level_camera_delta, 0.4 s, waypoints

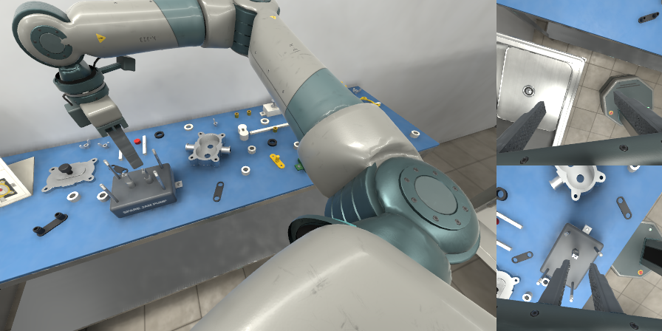R -281 357 330, 2 100 0, 67 -1 -74, 37. L -616 221 -125, 0 100 0, 72 0 70, 128. Base. Head -44 49. Camera 527, 0 76 65, 100 0 0

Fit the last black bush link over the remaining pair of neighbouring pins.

R367518452500489502500 L500499500500500500500 B500500500 E501500
